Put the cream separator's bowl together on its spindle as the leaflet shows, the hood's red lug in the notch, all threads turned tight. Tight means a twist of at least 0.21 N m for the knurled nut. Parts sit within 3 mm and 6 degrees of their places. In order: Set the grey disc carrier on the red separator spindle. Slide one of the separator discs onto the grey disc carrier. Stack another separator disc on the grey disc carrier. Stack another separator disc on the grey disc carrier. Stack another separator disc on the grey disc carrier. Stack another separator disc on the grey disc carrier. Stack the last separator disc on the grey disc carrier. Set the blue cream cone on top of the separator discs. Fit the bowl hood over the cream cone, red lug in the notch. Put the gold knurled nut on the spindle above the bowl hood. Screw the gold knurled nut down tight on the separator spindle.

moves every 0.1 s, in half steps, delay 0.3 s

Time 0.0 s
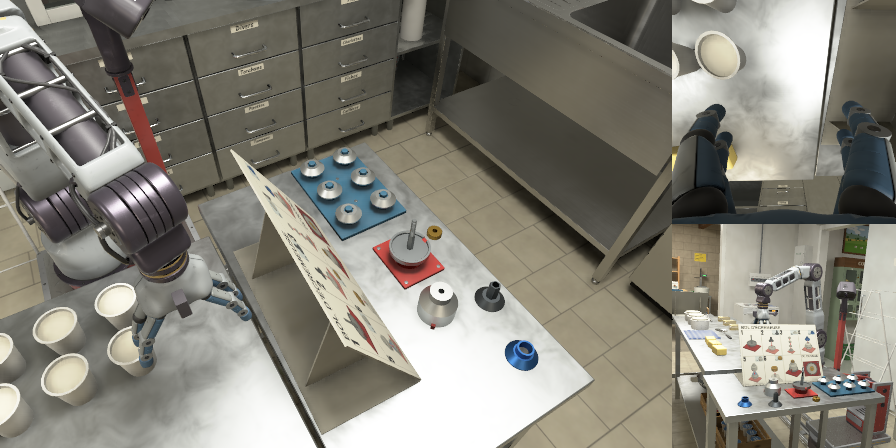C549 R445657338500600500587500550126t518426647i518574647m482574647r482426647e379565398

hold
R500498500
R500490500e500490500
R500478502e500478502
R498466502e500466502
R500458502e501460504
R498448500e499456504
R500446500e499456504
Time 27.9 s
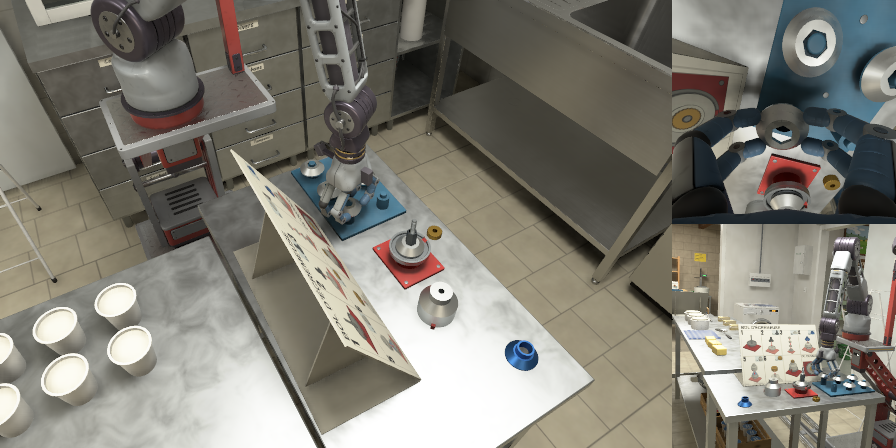C549 R503687427500600500564500576041t518470631i518527630m482526630r482471631e476535439

R598456418500478502500
R594466421500478500500
R574486438500482500500
R551500459500488500500
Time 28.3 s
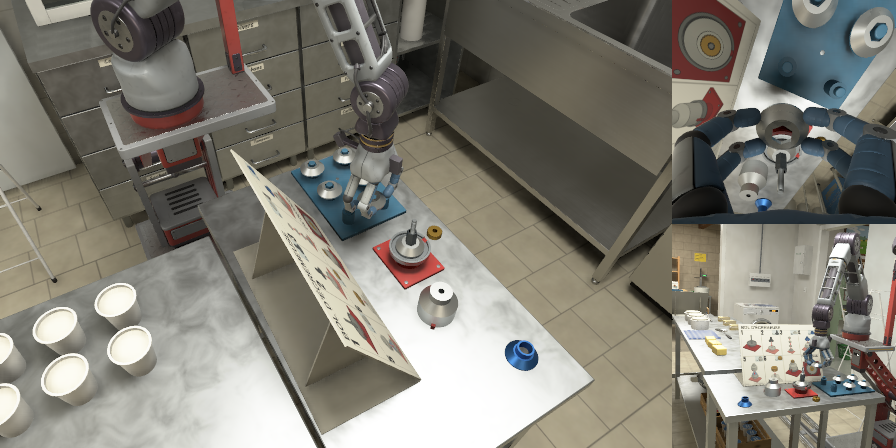C549 R520671413499600500554500584041t518470632i518527630m482526630r482471631e472532437

R524506481
hold
R500502500500500498500
hold
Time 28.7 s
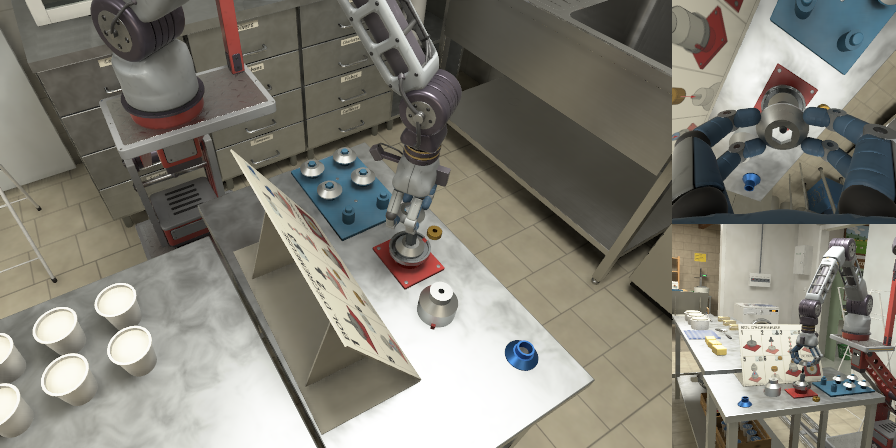C549 R534669402498600501544500590041t518470632i518527630m482526630r482471631e476539433

hold
hold
hold
R502518502498494502500
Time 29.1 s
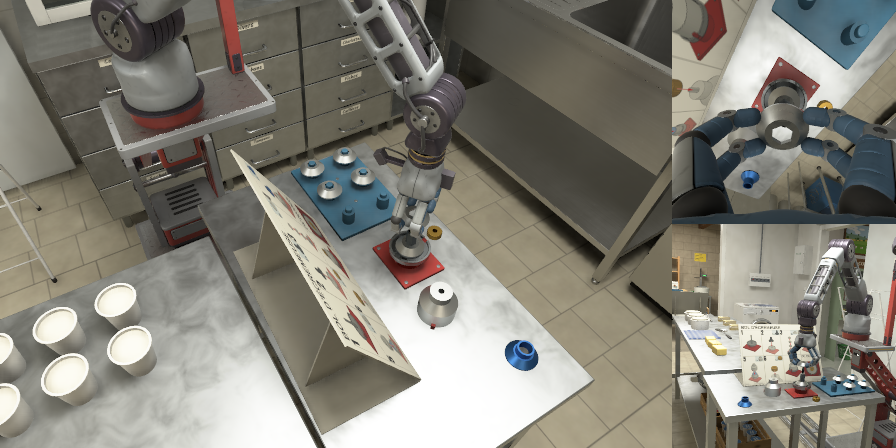C549 R534669401499600501544500590041t518470632i518527630m482526630r482471631e476539432

R504538503499488504500
R504558503498490502500
R502562500
R500556500
R500544500500500500500
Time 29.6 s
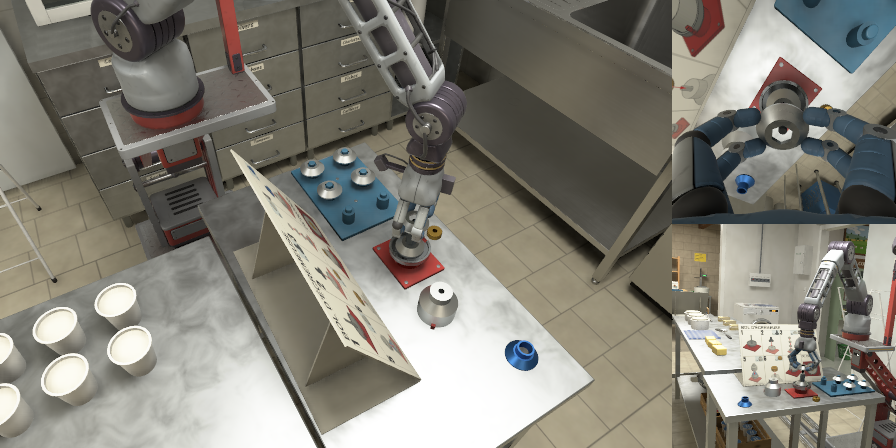C549 R534674402497600500539501592041t518470632i518527630m482526630r482471631e478541432

R500536500
R500536500
R500524500
hold
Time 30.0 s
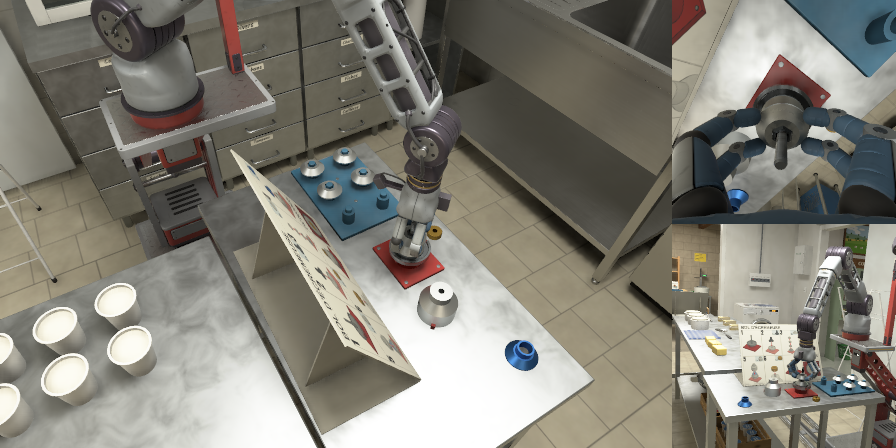C549 R534685402498600499539501592041t518470632i518527630m482526630r482471631e483548430

hold
hold
hold
Ri500497499m500498500r500505498
Rt500501500i500499500m500499500r500502500
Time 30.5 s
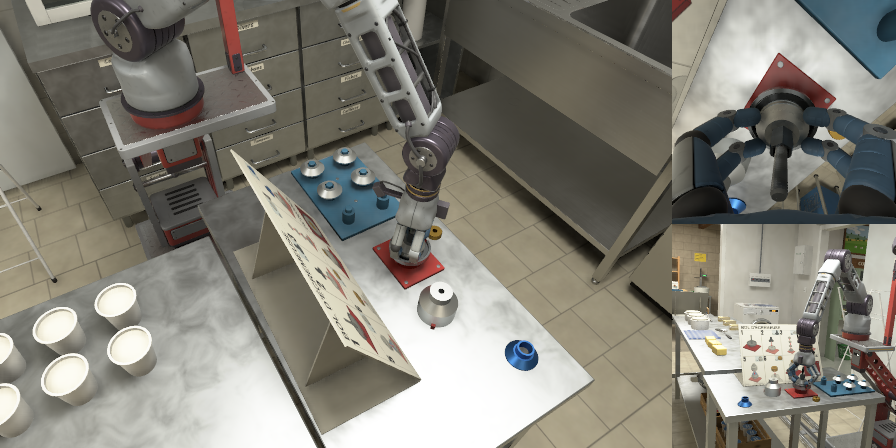C549 R534689402498600499539501592041t518470632i518527630m482526630r482471631e484551429

Rt500500501i500501500m500501500r500499500
Rt500499501
Ri500501500m500501500r500499500
Rt500498502i500501500m500501500r500498500
Rt500496505i500504500m500503500r500497501
Rt500497505i500506501m500505501r500496503
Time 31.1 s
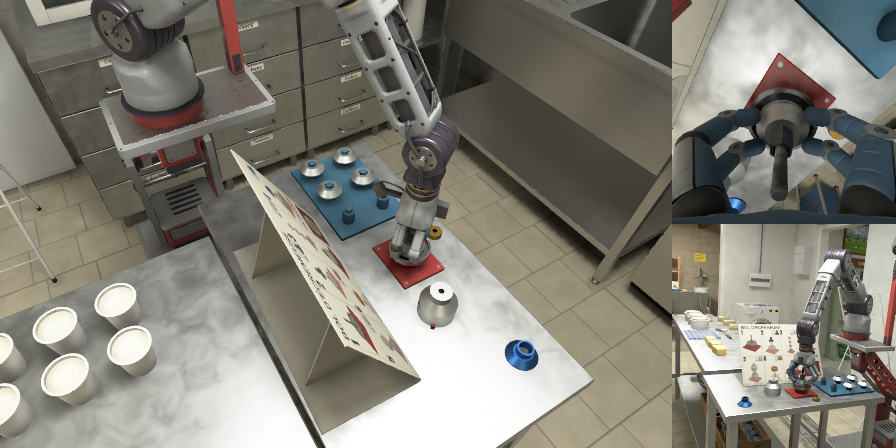C549 R534689402498600499539501592043t518469632i518528631m482527630r482471631e484551429

Rt500499502i500506503m500505503r500495504
Rt500500499i500505505m500506506r500496504
R500498500t500501497i500501502m500502502r500500499
R498482502t500497501i500503504m500504505r500498503
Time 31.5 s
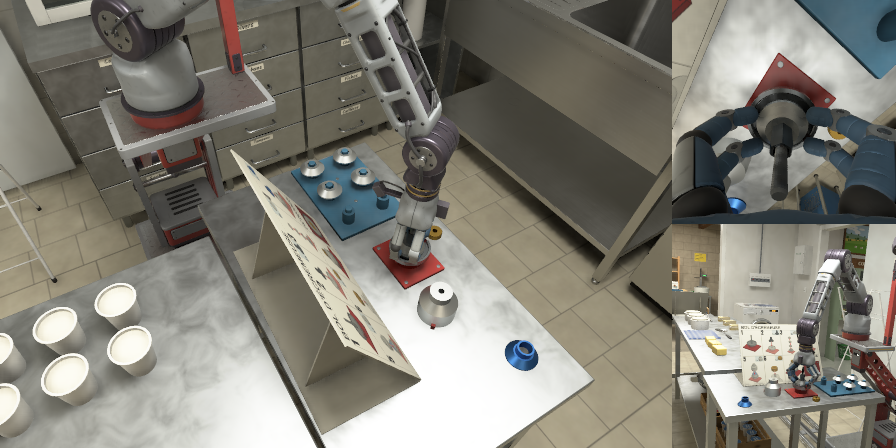C549 R534689402498600499539501592051t519465637i518532631m482531631r482467633e484551429

R497460504500502500500t500494507i500505508m500506508r500494508
R492434519500514500500t500492509i500507510m500508510r500493510
R485420540500530500500
R471440570500552500500
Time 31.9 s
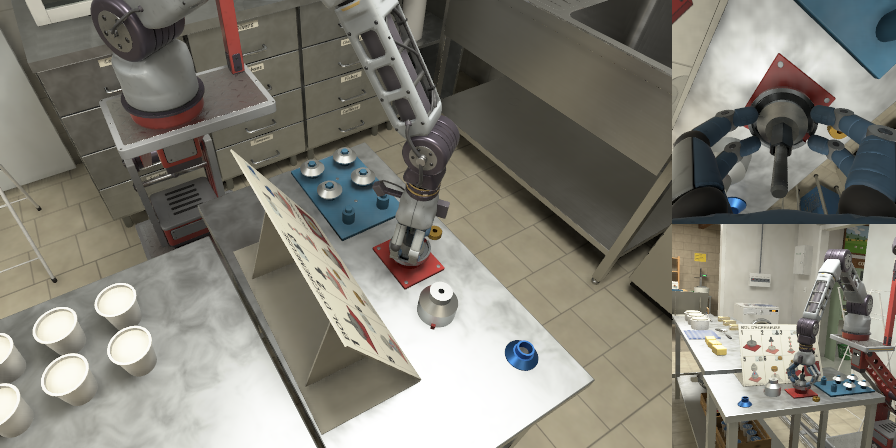C549 R534686402498600499539501592056t519465637i518537636m482536636r482464636e483548430

R462476594500570498500
R456506609500580498500
R455514613500582498500
R455520613502584500500
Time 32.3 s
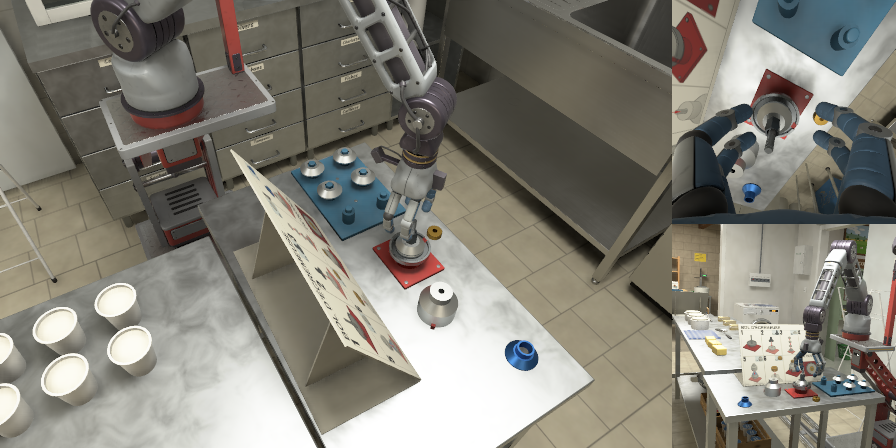C549 R531674410498600499556502583069t519458645i518543645m482543645r482457644e478538436

R455520615502584500500
R455520613502584498500
R456522609500582498500
R465524583502564500500
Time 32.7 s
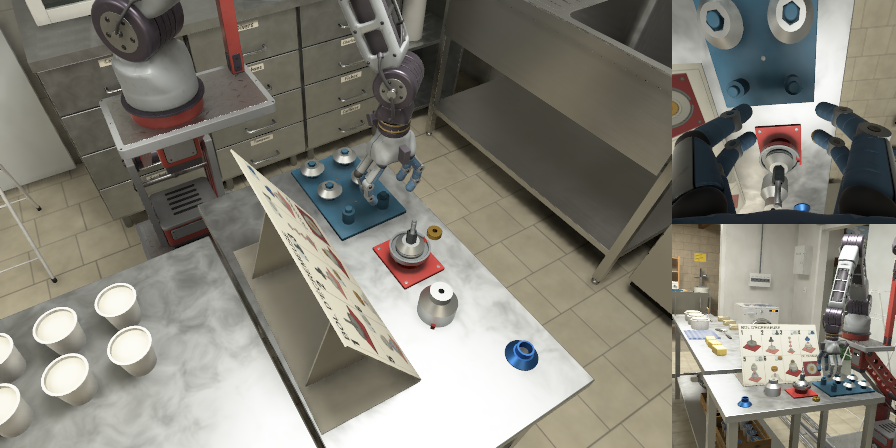C549 R521677435499600500595501532069t519458645i518543645m482543645r482458645e477531451

R477524556502542500500
R489518526502522500500
hold
hold
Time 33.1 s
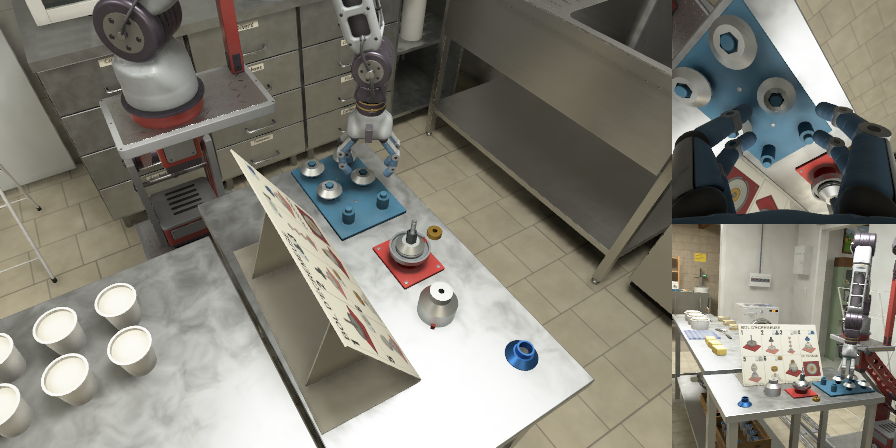C549 R513680453500600499599500486069t519458645i518543645m482543645r482458645e478530459

hold
hold
hold
hold
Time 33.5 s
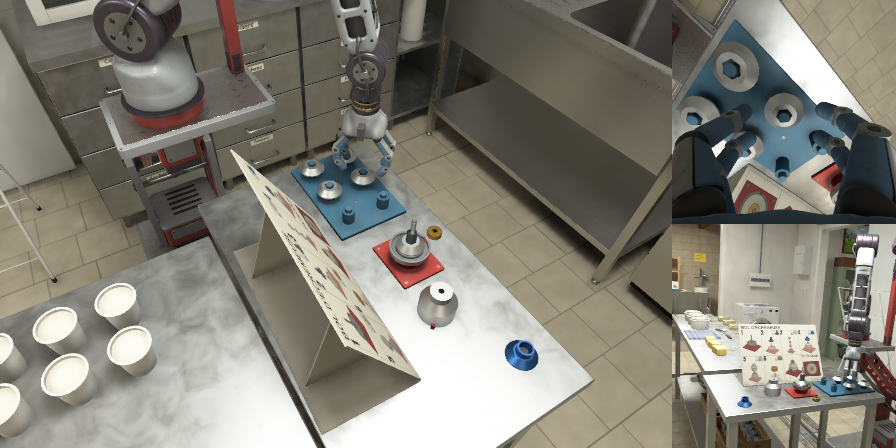C549 R512683457500600500597500476069t519458645i518543645m482543645r482458645e479531461

R500514500t500503496i500497496m500497496r500503496
R500530500t500505493i500495493m500495493r500505493
R500544500t500505493i500495493m500495493
R500546500t500503494i500496493m500496493r500504493
R498542500t500502496i500496493m500495493r500504493
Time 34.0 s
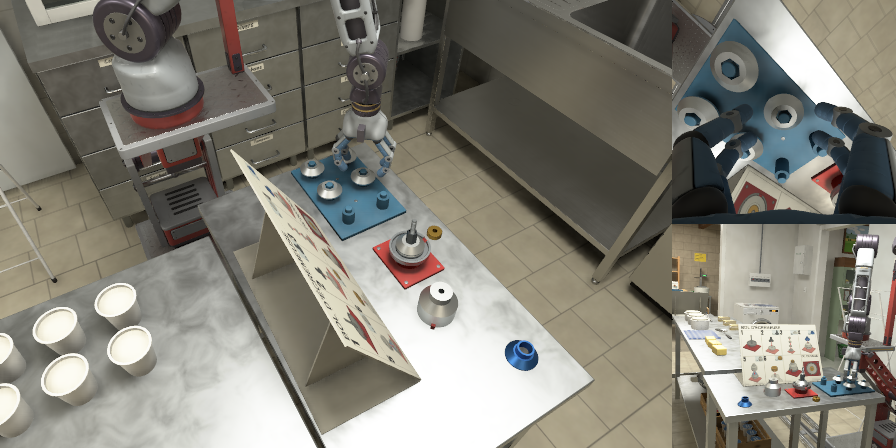C549 R512685456500600500597500477062t519461641i518539641m482539641r482461641e481533461

R500532500i500496494m500495494r500504494
R500518500t500502498i500495496m500495496r500505496
Rt500503497i500495498m500496498r500505498
Rt500503496i500496499m500496499
